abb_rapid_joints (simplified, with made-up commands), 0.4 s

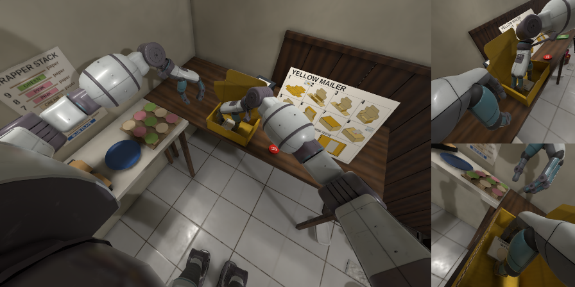R joints 54 12 -57 75 61 -62 -34, 676 156 823, 0 1 -100, 21 98 1, 61, tips 21 15 153, 30 97 155, 6 96 155. L joints 41 54 -31 95 82 -65 -21, 660 331 954, -12 -13 -98, -74 67 0, 38, tips 22 -29 153, 30 -87 154, 6 -87 154. Torso joints 555. Base. Camera 112 24 1522, 51 18 -84, 34 -94 0
T_ROB_R: MoveAbsJ [54.2,11.6,-57.4,75.4,61.4,-61.6,-33.6], v10, fine, tool0;
T_ROB_R: g_MoveTo 61.5;
T_ROB_R: Set_thumb [21.3,15.0,153.5];
T_ROB_R: Set_index [30.2,97.3,154.8];
T_ROB_R: Set_middle [5.6,96.4,154.9];
T_ROB_L: MoveAbsJ [41.0,54.2,-31.1,94.8,82.4,-65.5,-20.6], v10, fine, tool0;
T_ROB_L: g_MoveTo 37.8;
T_ROB_L: Set_thumb [21.8,-28.9,152.6];
T_ROB_L: Set_index [29.9,-87.3,154.0];
T_ROB_L: Set_middle [6.3,-86.9,154.2];
Set_torso [555.1];
Set_base [0.0,0.0,0.0];

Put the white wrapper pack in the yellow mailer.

T_ROB_R: MoveAbsJ [54.5,11.8,-57.2,76.2,61.5,-62.1,-33.0], v10, fine, tool0;
T_ROB_R: g_MoveTo 65.0;
T_ROB_R: Set_thumb [21.3,12.3,153.5];
T_ROB_R: Set_index [30.2,97.8,154.8];
T_ROB_R: Set_middle [5.7,96.8,154.9];
T_ROB_L: Set_thumb [21.9,-28.6,152.6];
T_ROB_L: Set_index [29.9,-87.4,154.0];
T_ROB_L: Set_middle [6.3,-86.2,154.2];
